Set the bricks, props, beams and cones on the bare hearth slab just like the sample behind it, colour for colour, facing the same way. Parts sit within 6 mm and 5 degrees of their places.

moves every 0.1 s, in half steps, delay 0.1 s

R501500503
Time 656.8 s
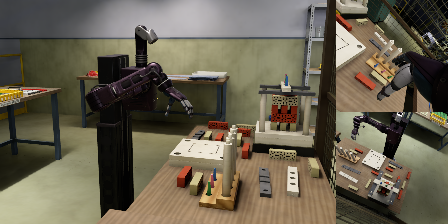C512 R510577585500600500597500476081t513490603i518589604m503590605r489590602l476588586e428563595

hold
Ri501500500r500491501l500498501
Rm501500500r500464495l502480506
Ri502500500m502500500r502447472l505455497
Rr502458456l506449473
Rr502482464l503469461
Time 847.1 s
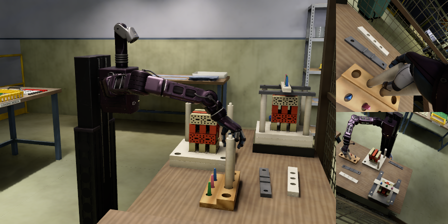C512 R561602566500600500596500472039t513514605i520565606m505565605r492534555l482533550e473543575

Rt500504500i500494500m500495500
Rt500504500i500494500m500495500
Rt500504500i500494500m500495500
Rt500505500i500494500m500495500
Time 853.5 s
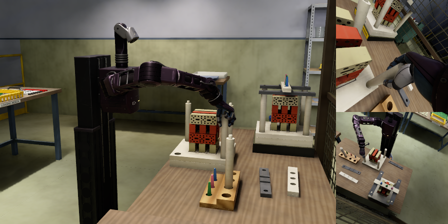C512 R563595620500600500597500524027t513518605i520557606m506558605r492535547l482535543e483535583

Rt500492500i500511500m500510500r500499503l500499503
Rt500496500i500507500m500506500r500499506l500499505
Ri500501500l500499504
Rl500499503
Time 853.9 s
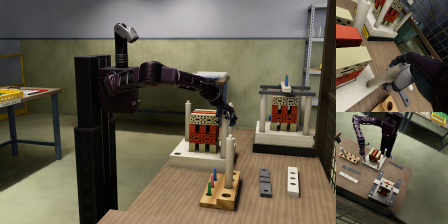C512 R563595620499600500597501524047t513509605i520569606m506568605r492534550l482534545e483535583

R499494502r500500502l500499502
R499476502
R499454502
R498436504e488472502
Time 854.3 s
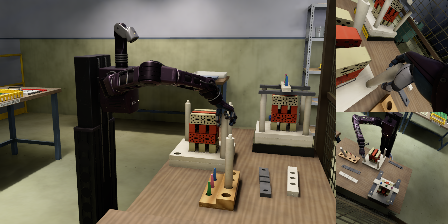C512 R563594620499600500597501524046t513510605i520569606m506569605r492533555l482532550e482535583

R498428504e488468504
R499422502e491466507
R499424497e489468506
R494436472500506500500e482478497
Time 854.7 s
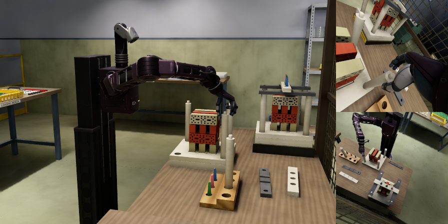C512 R563581620500600500597500524046t513510605i520569606m506569605r492533555l482532550e481529584

R492454442500514500500
R488480408500520500500
R487502391500524500500
R486516384500524500500
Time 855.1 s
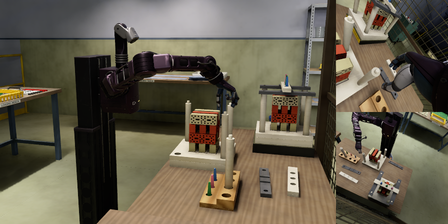C512 R562571610500600500599500516046t513510605i520569606m506569605r492533555l482532550e476527582

R486518382498526499500e468516474
R488518382498526499500
R486516382498526499500
R486518382500526500500
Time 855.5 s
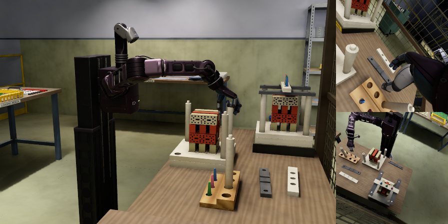C512 R559575586500600500600500500046t513510605i520569606m506569605r492533555l482532550e470531577

R486518384500526500500
R487518386498524499500e499516493
R488516393497524501500
R490510416498520499500
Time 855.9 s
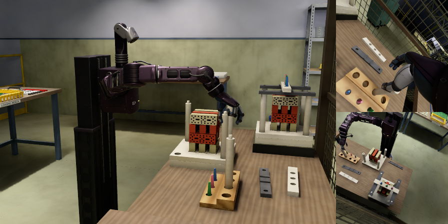C512 R557579563500600501598500483046t513510605i520569606m506569605r492533555l482532550e468535574

R492508440498514499500
R495504470
hold
hold
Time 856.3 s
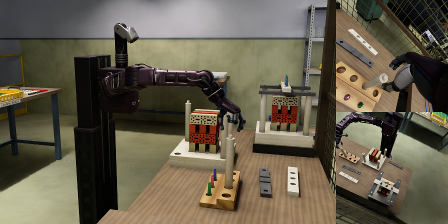C512 R556581549500600500596500473046t513510605i520569606m506569605r492533555l482532550e469538574

hold
hold
R499518502500502500500
R499538502
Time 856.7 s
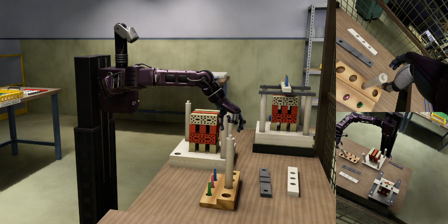C512 R556581549500600500596500473046t513510605i520569606m506569605r492533555l482532550e469538574

R499558502
R499564502
R499566502
R499562502
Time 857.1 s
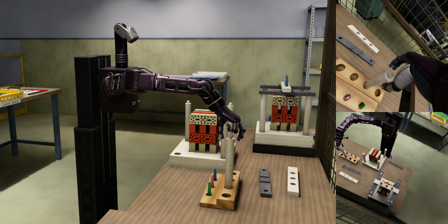C512 R556590549500600500596500472046t513510605i520569606m506569605r492533555l482532550e469542573

R498552504e504516500
R498536504e502510501
R498518504
hold
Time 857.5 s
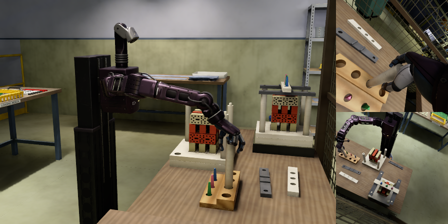C512 R556601549500600500596500472046t513510605i520569606m506569605r492533555l482532550e470546573

hold
hold
Rt500505500i500495500m500495500
hold
Ri500495500m500495500
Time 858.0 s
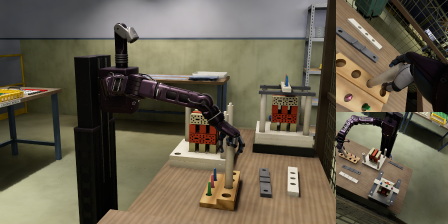C512 R556602549500600500596500472044t513511605i520568606m506568605r492533555l482532550e470546573

Rt500504500i500494500m500495500
Rt500504500i500494500m500495500
Rt500504500i500494500m500495500
Rt500505500i500494500m500495500
